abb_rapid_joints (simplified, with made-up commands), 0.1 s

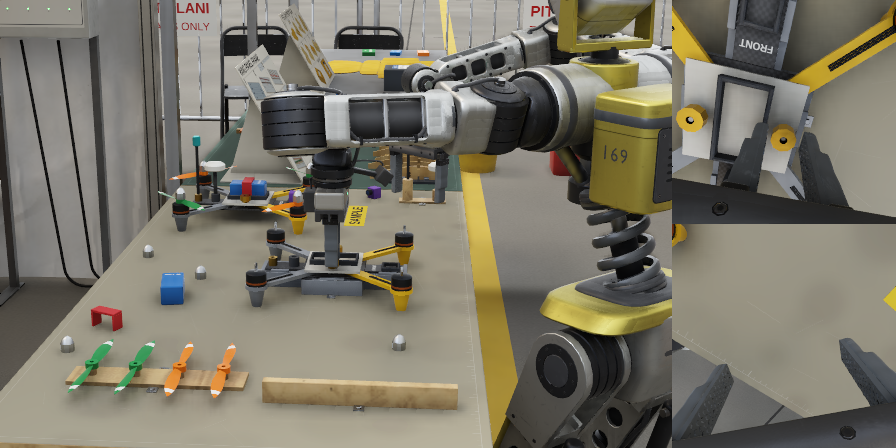R joints 100 9 -109 81 -77 75 -31, 465 3 94, 1 0 -100, 99 17 1, 96. L joints 106 79 -120 129 -96 77 -81, 318 309 62, -1 0 -100, -76 65 0, 29. Torso joints 423. Base. Camera -1071 1308 619, 78 -56 -28, -59 -81 0
T_ROB_R: MoveAbsJ [100.2,8.9,-108.7,80.8,-77.3,74.9,-31.1], v10, fine, tool0;
T_ROB_R: g_MoveTo 95.8;
T_ROB_L: MoveAbsJ [106.0,79.1,-119.8,129.1,-96.4,77.3,-80.5], v10, fine, tool0;
T_ROB_L: g_MoveTo 29.4;
Set_torso [422.8];
Set_base [0.0,0.0,0.0];

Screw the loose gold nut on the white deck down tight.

T_ROB_R: MoveAbsJ [100.4,9.0,-108.6,80.9,-77.1,75.0,-31.1], v10, fine, tool0;
T_ROB_L: MoveAbsJ [108.8,78.9,-122.5,129.5,-96.4,77.1,-49.9], v150, fine, tool0;
Set_torso [421.2];
